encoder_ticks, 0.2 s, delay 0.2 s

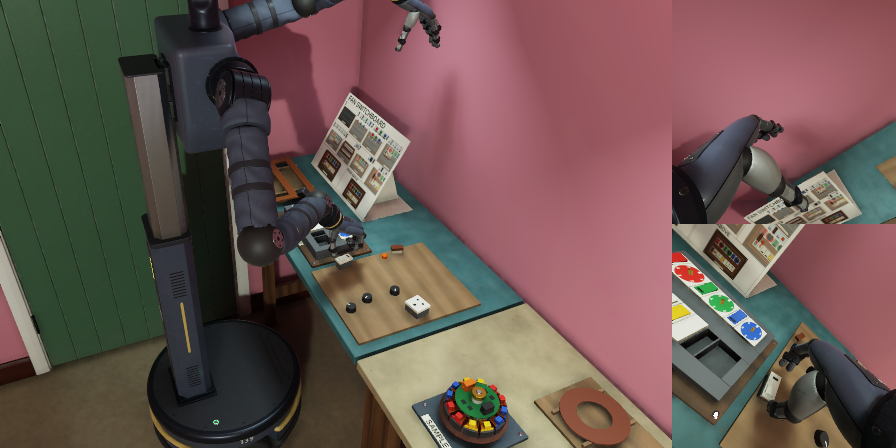R joints -18 50 -32 123 1 -50 48, 334 -230 871, 0 0 -100, 98 18 0, 54, tips 15 12 125, 24 81 125, 7 81 125, -10 40 66, -21 39 60. L joints 103 1 -69 68 60 -98 61, 607 -65 1372, 0 0 -100, -100 0 0, 96, tips 15 12 123, 21 -106 124, 4 -106 125, -13 -107 122, -28 -104 102. Torso joints 860. Base. Camera -242 -1384 1853, 35 74 -57, 91 -41 3
1844,2622,1687,3453,2062,1479,2597,54,15,12,125,24,81,125,7,81,125,-10,40,66,-21,39,60,3217,2057,1260,2825,2728,930,2739,96,15,12,123,21,-106,124,4,-106,125,-13,-107,122,-28,-104,102,860,0,0,2048

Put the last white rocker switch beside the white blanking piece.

1844,2590,1674,3392,2030,1524,2589,54,15,12,125,23,82,125,7,81,125,-10,40,66,-21,39,60,3217,2057,1260,2825,2727,930,2739,96,15,12,123,21,-106,124,4,-106,125,-13,-107,122,-28,-104,102,860,0,0,2048
